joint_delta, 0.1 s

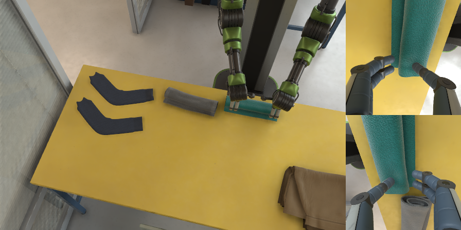R joints -18 15 57 12 -112 18, 430 -87 853, -3 0 -100, 100 0 -3, 35, tips 0 -26 145, 12 25 147, -12 25 146. L joints -14 13 59 10 -113 15, 430 111 852, -3 0 -100, -100 0 3, 35, tips 0 26 145, 12 -25 146, -12 -25 146. Torso joints 828. Base. Camera 1324 -147 2328, -45 -14 -88, -23 97 -3

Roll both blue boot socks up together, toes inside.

R499480539500491504501t500500500i500501500m500500500 L497482538499489506500t500501500i500500500m500500500 B500500500
